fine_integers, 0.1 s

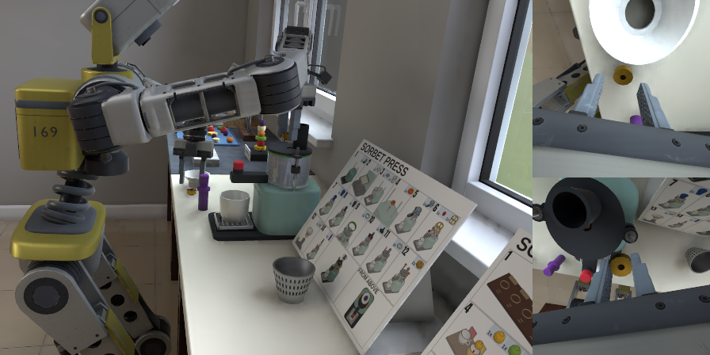R 438 -5 262, -1 0 -100, 45 -89 -1, 26. L 242 303 44, -5 -17 -98, 96 -27 -1, 46. Base. Camera 142 -1063 497, 22 93 -30, 97 -21 8
43836,-477,26234,-30513,-7320,106,2614,24232,30276,4369,24108,18366,-2196,4614,0,0,0

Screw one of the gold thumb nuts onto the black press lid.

46084,-1048,25464,-30401,-8060,-8,1709,24235,30287,4368,24106,18364,-2201,4614,-14,0,0
